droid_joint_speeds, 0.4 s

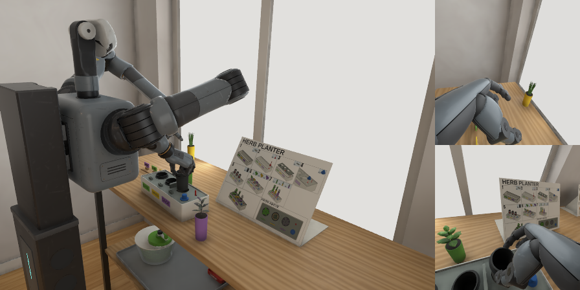R joints 105 42 -101 132 -123 86 -7, 395 -21 149, 28 35 -89, 70 -71 -5, 30, tips 17 13 124, 26 74 125, 6 45 63, -14 43 57. L joints 121 62 -128 118 -125 75 5, 570 234 213, 70 -9 -71, -13 -99 0, 41, tips 17 -7 124, 27 -85 125, 6 -44 74, -13 -40 67. Torso joints 657. Camera -349 -885 616, 71 65 -29, 68 -73 3

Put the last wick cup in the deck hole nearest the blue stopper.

[-0.09, -0.14, -0.09, -0.07, -0.12, 0.04, 0.07, 0.84, 0.000, 0.000, 0.000, 0.000, 0.000, 0.000, 0.000, 0.000, 0.000, 0.000, 0.000, 0.000, 0.00, 0.00, 0.00, 0.00, 0.00, 0.00, 0.00, 0.58, 0.000, 0.000, 0.000, 0.000, 0.000, 0.000, 0.000, 0.000, 0.000, 0.000, 0.000, 0.000, 0.000]
